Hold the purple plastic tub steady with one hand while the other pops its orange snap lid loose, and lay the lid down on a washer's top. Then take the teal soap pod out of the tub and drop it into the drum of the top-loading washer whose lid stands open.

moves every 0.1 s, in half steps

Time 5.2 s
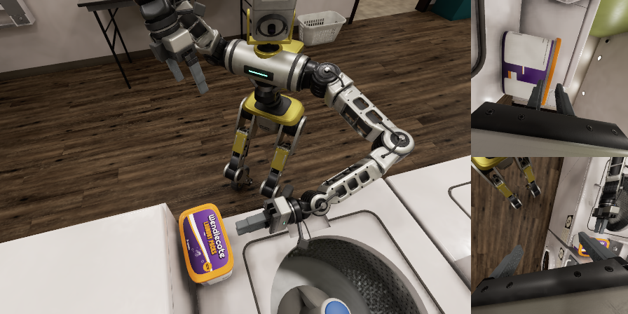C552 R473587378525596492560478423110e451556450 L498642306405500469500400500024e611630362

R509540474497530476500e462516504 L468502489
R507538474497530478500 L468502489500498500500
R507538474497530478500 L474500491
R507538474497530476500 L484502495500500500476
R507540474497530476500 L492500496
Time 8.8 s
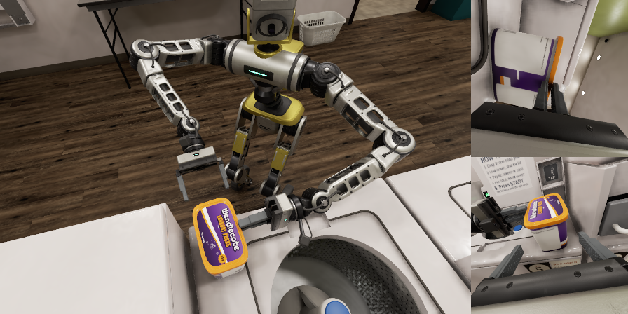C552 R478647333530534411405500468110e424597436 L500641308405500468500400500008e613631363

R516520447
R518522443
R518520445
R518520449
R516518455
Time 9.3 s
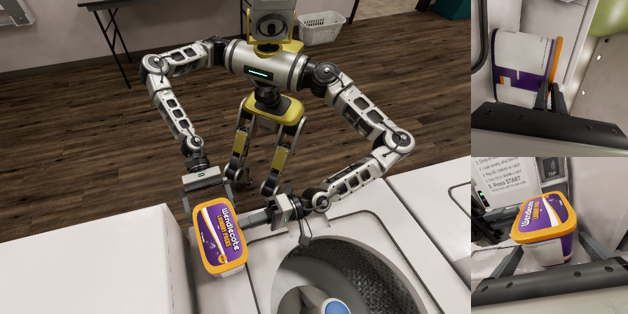C552 R482652319530534411405500468110e433604425 L500641308405500468500400500008e613631363

R514516461
R511510470
R507508478
R503504488
hold
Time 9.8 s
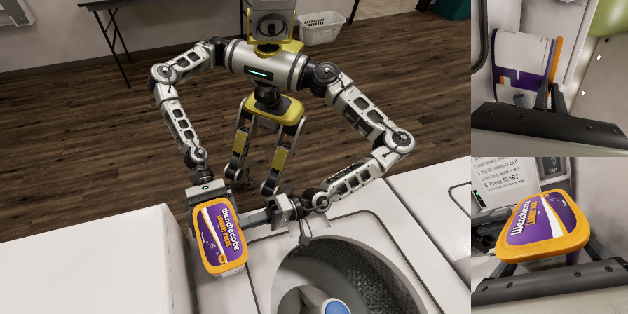C552 R485655311530534411405500468110e439608420 L500641308405500468500400500008e613631363

hold
R500500500500500500460
R500500500500500500460
R500500500500502500460
R498500500500502500490
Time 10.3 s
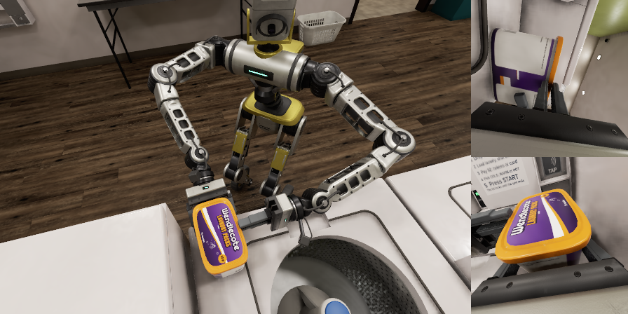C552 R485655311530534411405500468100e439608420 L500641308405500469500400500008e613631363

R498500500500500500490
R498500500500500500490
R498502500
R498510500
R498520500
R498522500
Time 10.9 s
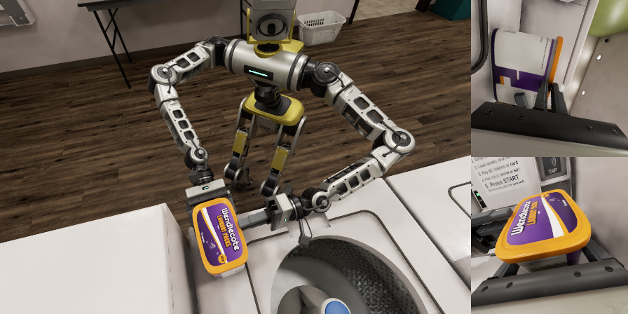C552 R485655311530533411405501468100e438610420 L500641308405500468500400500008e613631363

hold
R498522500504502504500
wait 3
L504500500
L504494500
L504488500
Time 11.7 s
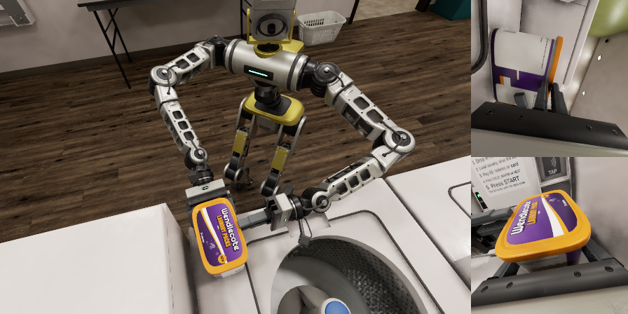C552 R485655311531532410405501468100e438611420 L500641308405500468500400500008e613631363

L504482500
L504476500
L504470500
L502488500
L498490498
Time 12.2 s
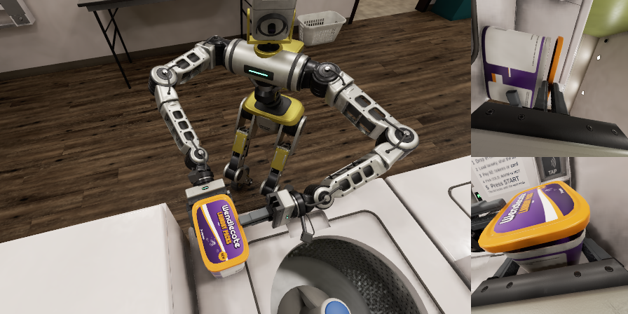C552 R485655311530532410405501468100e438611420 L500637309405500468500400500008e614628363

L500494498
hold
hold
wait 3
L496504496
hold
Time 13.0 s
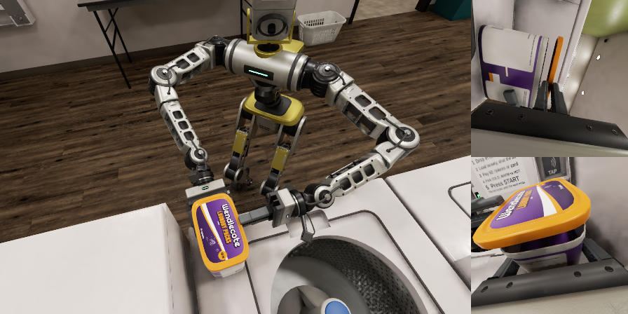C552 R485655311530532410405501468100e438611420 L500636309405500468500400500008e614628363

L498504496
hold
hold
R498510500 L512496501
R498502500 L528486507
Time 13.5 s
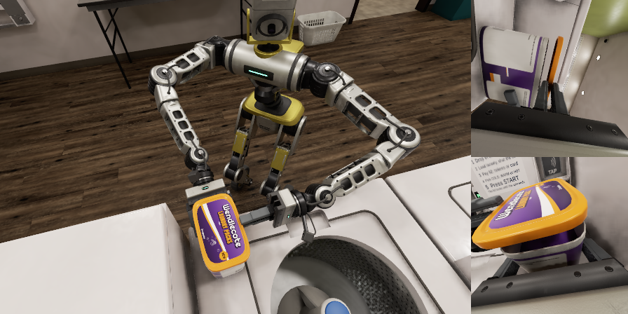C552 R485655311530533410405501468100e438610420 L501636309405500468500400500008e614627363

R498500500 L545472514
R498500500502500502510 L551458516
R498500500500500502500 L532446509500498498500
L500436496502496498500
L465428484502494496500
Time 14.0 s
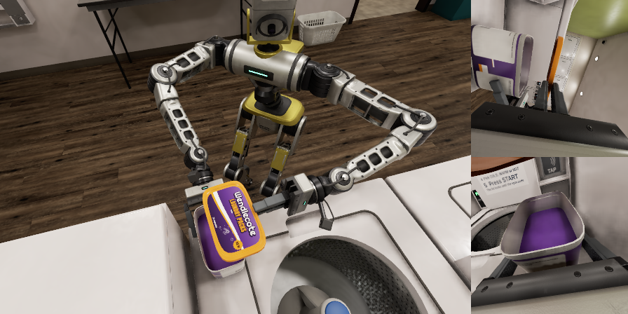C552 R485655311530534411405500468110e439608420 L508622310406501466499400499008e622618367

R502500502 L441424473502494496500
R497494512 L431422469502492496500
R489490527 L429424469502492494500
R482484545 L425434469502492494500
R476480557 L418452466502492494500
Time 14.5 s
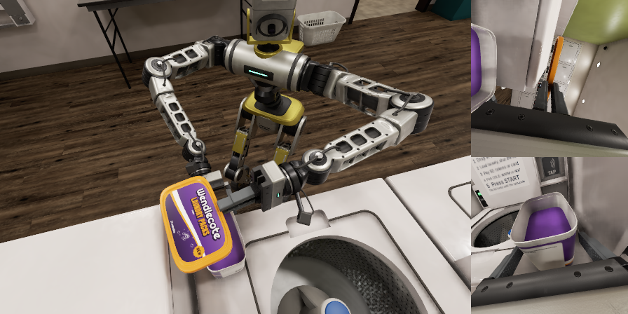C552 R482652318530534411405500468110e434605424 L489603302408507461494400497008e604597360

R465478566 L408478462504492494500
R455478570 L402496460504492494500
R445478574 L400506460502490494500
R439478577 L402514458502490494500
R435478579 L410520462504492496500
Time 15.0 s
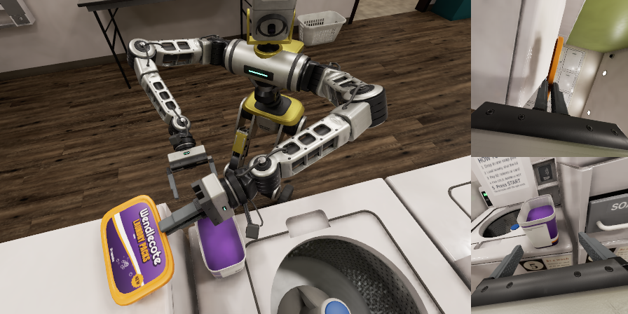C552 R468646338530534411405500468110e420598441 L463603291412513454488401494008e574589357

R435478579 L422524467504494496500
R439480575 L445534478502496498500
R443480571 L467540487
R452484558 L488540491500498500500
R466488542 L494528496500498500510
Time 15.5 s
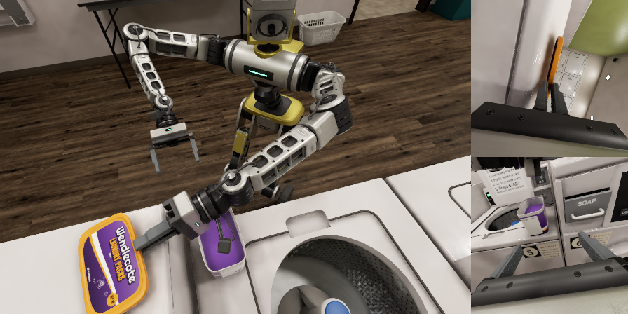C552 R454641357530534411405500468110e410595465 L452611286414515451487401493013e556594357

R481494523
L498508500
L498506500
L498504500
L498502500
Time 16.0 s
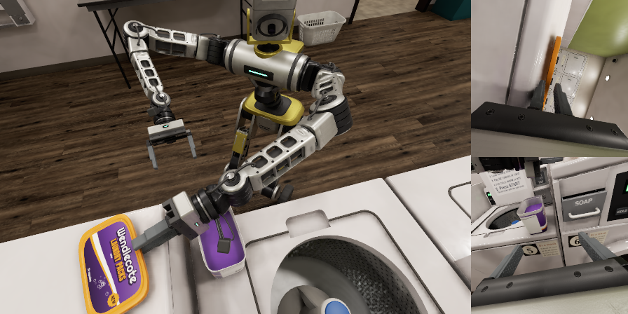C552 R452640358530534411405500468110e409595469 L452610286414515451487401493018e556595357

hold
L504502504
L510502506500502500503
L518500509500500500503
L527500513500500498507
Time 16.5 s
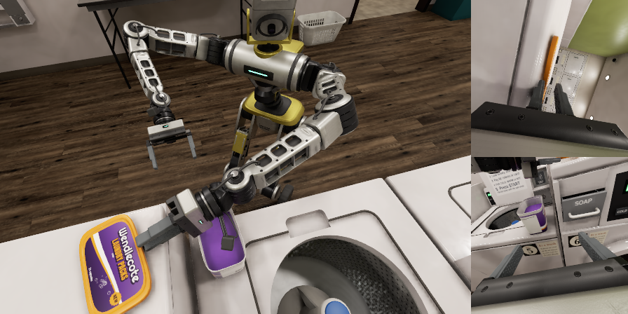C552 R452640358530534411405500468110e409595469 L454610288414515451487401493024e559594356

L537494518
L547492524502500500508
L553480528
L555478530
L547476526
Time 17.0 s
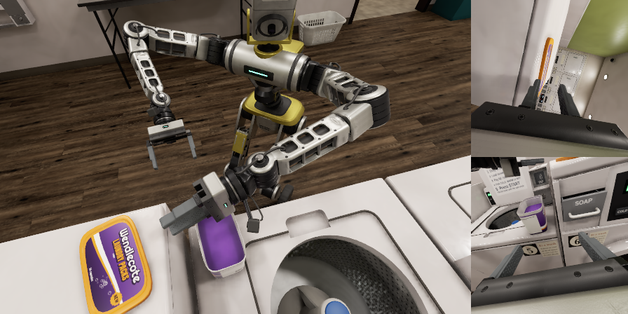C552 R452640358530534411405500468110e409595469 L467605295414515451487401492035e575589357

L533484521
L516492509
L504498502
hold
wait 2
L500500502
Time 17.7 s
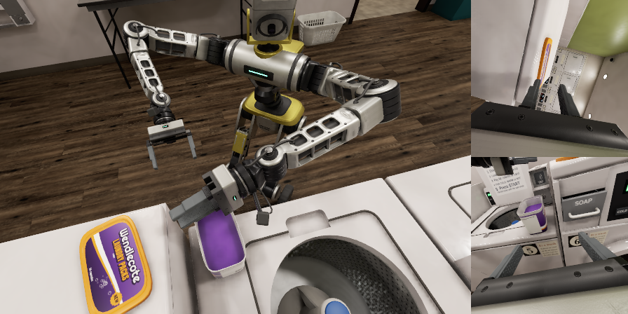C552 R452640358530534411405500468110e409595469 L470604297414515451487401492035e580586358

L500498502
hold
hold
L500500500
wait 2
L504504500502494500500
L508506500506486502500e506504498
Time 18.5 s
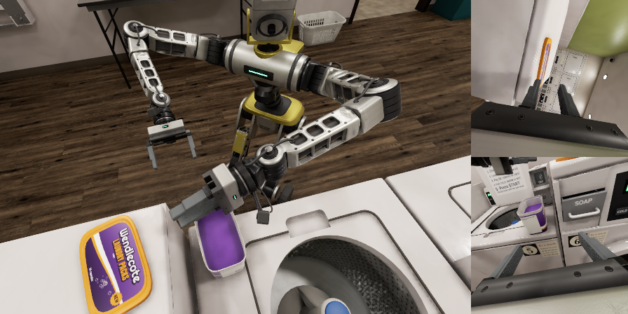C552 R452640358530534411405500468110e409595469 L471604297415516450487401491035e581586358

L510510498512476505500e506508498
L514514497516470507500e502506498
L516514499516468507500e498500500
L518514499516466507516
L516516499518466505500
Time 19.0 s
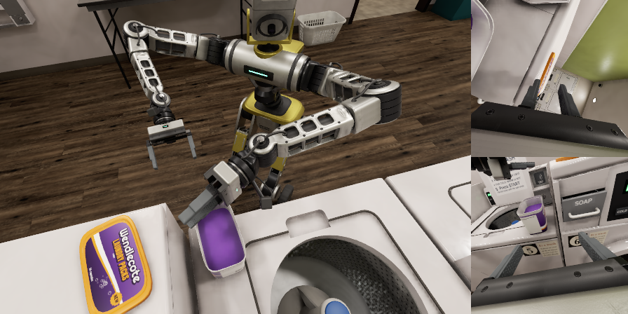C552 R452640358530534411405500468110e409595469 L474607297428519434496403477036e581587358

L516518499520468503521
L516518501522468503500
L518518501522470501517
L516518503524470501500
L518520503524470501500
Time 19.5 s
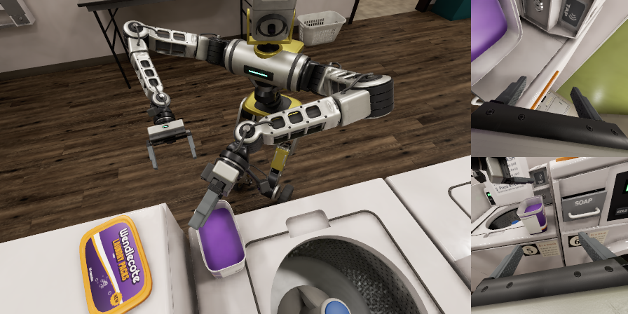C552 R452640358530534411405500468110e409595469 L479612297451533419509410457088e575583359

L516520505526472499500
L518520505528474499500
L516520505530478499500e478488507
L516522505530478499500
L516520507532480497500
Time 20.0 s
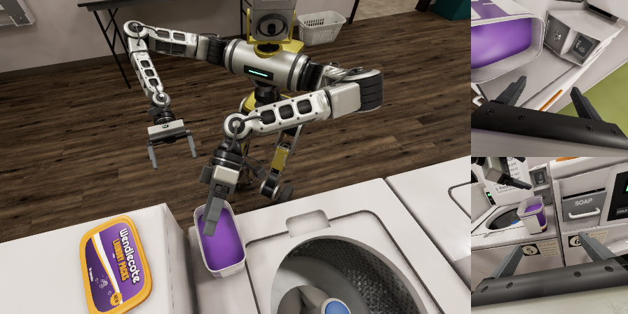C552 R452640358530534411405500468110e409595469 L483617298469553421520422440088e569581361

L516522509534482497500
L516522509534484499500
L515522511534486499500
L513520511536488498500
L513520511536490498500
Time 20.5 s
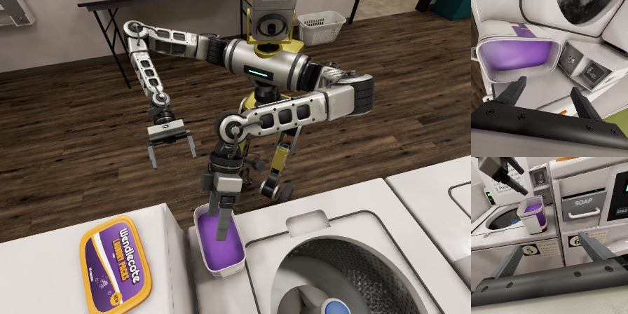C552 R452640358530534411405500468110e409595469 L488623301482578440530446421088e565583360

L515522511538492500500
L515520511538494500500
L513518513536498502500
L511518516536502502500
L511518514536502502500
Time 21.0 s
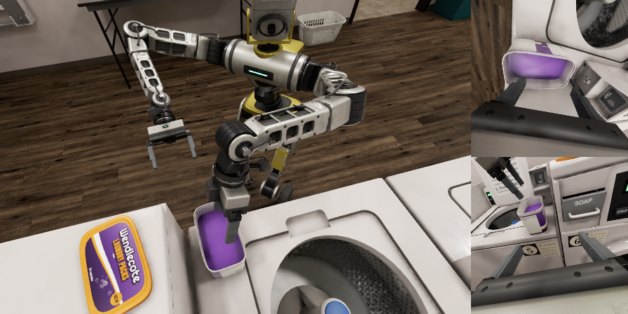C552 R452640358530534411405500468110e409595469 L491628305483594470533477409088e562588358

L509516514536502504500
L506512510530502503500
L506508508520502501500
L504506506510502502500
hold
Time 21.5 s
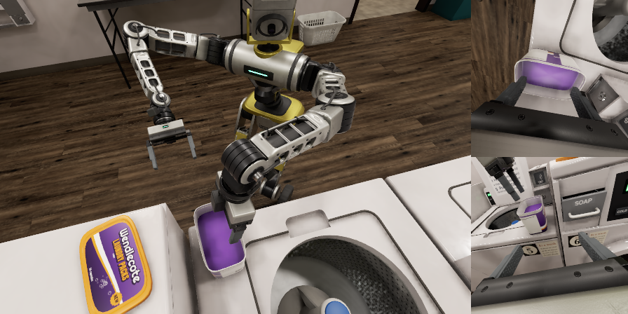C552 R452640358530534411405500468110e409595469 L493631307480598493531499405088e558593357

hold
hold
L496522496
L492548492e494516494
L486572491e492528492
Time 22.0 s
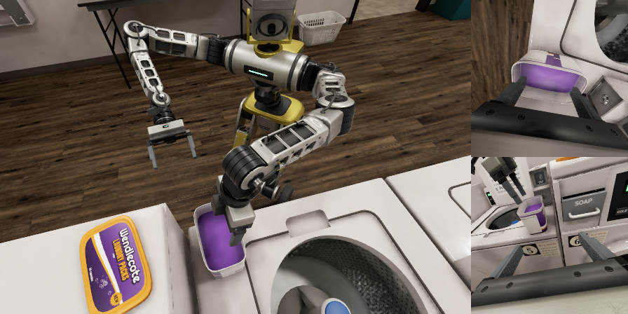C552 R452640358530534411405500468110e409595469 L493635307480598493531500405088e557595357

L482584491500498500500e488536493
L484588493
L484584493
L486572495
L488560497
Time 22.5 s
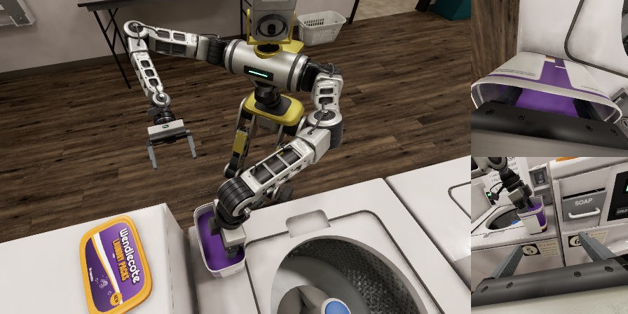C552 R452640358530534411405500468110e409595469 L488658305480598493532500405088e554605355

L490546496
L492536496
L494526498
L496520498
L498510500
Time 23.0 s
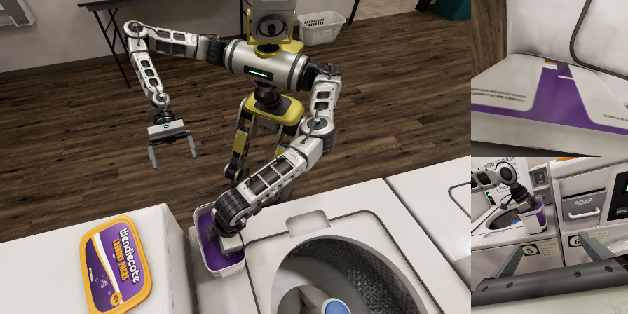C552 R452640358530534411405500468110e409595469 L486667304480598493532500405088e551611355

hold
hold
L500500498500500500460
hold
hold
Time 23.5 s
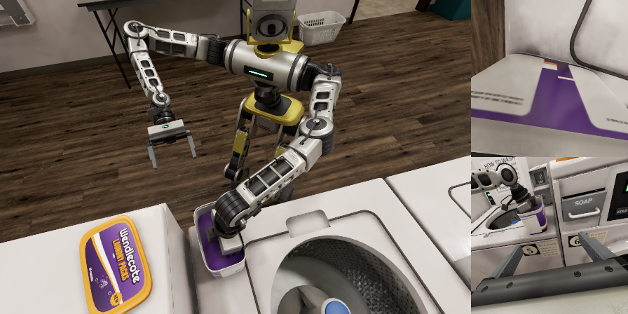C552 R452640358530534411405500468110e409595469 L486668304480598493532500405058e551611355

hold
hold
hold
L500500500500500500497
hold
L500500500500500500497
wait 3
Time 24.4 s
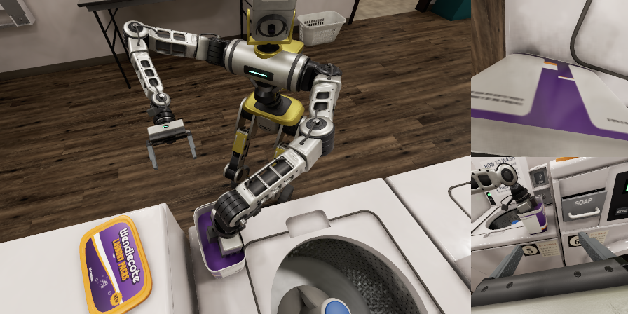C552 R452640358530534411405500468110e409595469 L486668304480598493532500405044e551611355

L504488502
L508466502
L510438504e514460501
L514414505
L518400507
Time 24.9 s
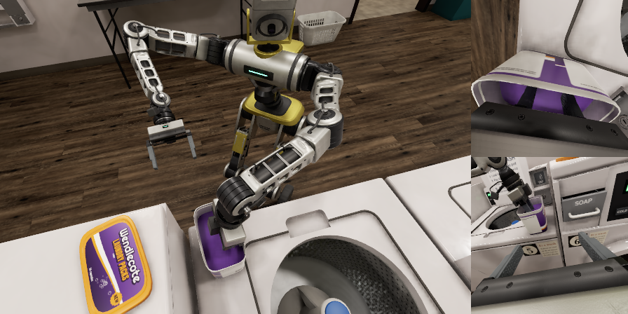C552 R452640358530534411405500468110e409595469 L489653305480598493532500405044e554604355

L520396507
L524400505502500498500
L534410503
L550432496502500494500
L573462487504500492500e532474501
